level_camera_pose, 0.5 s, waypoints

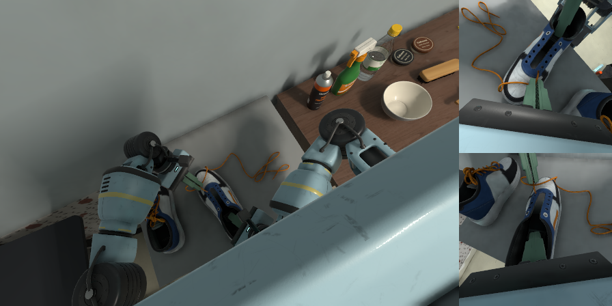R -63 666 35, -58 72 39, 56 0 83, 0. L -175 657 132, 49 81 -32, -46 -7 -88, 3. Base. Camera 744, -11 94 33, 99 11 0
R484667259442572539556500583000 L456664283549581468454493412003 B500500500

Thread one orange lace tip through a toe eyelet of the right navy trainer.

L457665281548582470458492410006
